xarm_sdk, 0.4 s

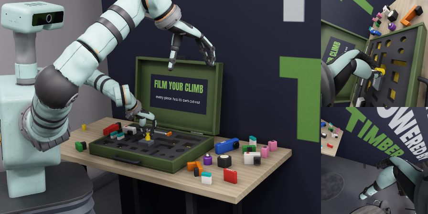R 379 -439 527, 0 -1 -100, 100 0 0, 81, tips 13 -10 103, 18 89 104, 3 90 105. L 468 260 115, -1 21 -98, -100 -4 0, 11, tips 13 -28 105, 18 -50 105, 3 -52 106. Base. Camera -64 -1540 780, 30 91 -29, 94 -33 -6
right.set_servo_cartesian([378.9, -439.2, 526.9, -180.0, 0.4, 90.0])
right.set_gripper_position(850)
right.move_thumb(12.6, -10.3, 103.3)
right.move_index(17.8, 89.0, 104.3)
right.move_middle(3.4, 89.6, 105.3)
left.set_servo_cartesian([467.5, 259.7, 114.8, 179.9, 12.0, -87.5])
left.set_gripper_position(114)
left.move_thumb(13.2, -27.7, 104.9)
left.move_index(17.6, -49.9, 105.3)
left.move_middle(3.0, -52.1, 106.2)
base.move(0.0, 0.0, 0.0)

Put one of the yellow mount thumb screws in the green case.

right.set_servo_cartesian([376.1, -446.5, 525.4, -180.1, 0.1, 90.0])
left.set_servo_cartesian([465.4, 254.8, 117.3, 180.1, 12.3, -87.5])
left.set_gripper_position(0)
left.move_thumb(13.3, -39.6, 100.9)
left.move_index(17.6, -44.2, 102.8)
left.move_middle(3.5, -44.9, 103.3)
